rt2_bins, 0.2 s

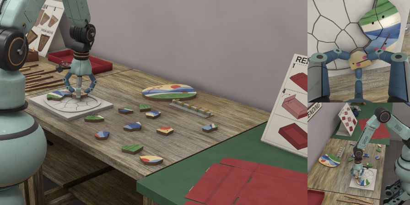R 368 247 27, -6 9 -99, 57 82 4, 44, tips 0 -30 133, 25 14 132, -26 15 133. Base. Camera -548 -1307 660, 60 72 -35, 77 -64 1

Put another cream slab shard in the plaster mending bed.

0 128 128 131 128 128 128 170 128 125 131 131 129 129 125 130 130 128 128 128
